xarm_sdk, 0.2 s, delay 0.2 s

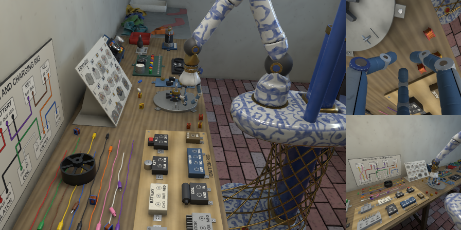R 419 -21 92, -1 -2 -100, -42 91 -2, 26, tips 0 -21 147, 18 10 147, -18 10 147. Base. Camera 533 1188 743, -4 -86 -52, -100 1 5
arm.set_servo_cartesian([418.5, -20.8, 92.2, -179.1, -0.9, -154.9])
arm.set_gripper_position(155)
arm.move_thumb(0.0, -20.9, 146.5)
arm.move_index(18.0, 10.4, 146.8)
arm.move_middle(-18.3, 10.4, 146.8)
base.move(0.0, 0.0, 0.0)

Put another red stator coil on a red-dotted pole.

arm.set_servo_cartesian([419.0, 45.0, 92.7, -179.8, -0.7, -106.0])
arm.set_gripper_position(156)
arm.move_thumb(0.0, -20.2, 146.6)
arm.move_index(18.0, 10.3, 146.9)
arm.move_middle(-18.7, 11.0, 146.7)
base.move(0.0, -0.1, 0.0)
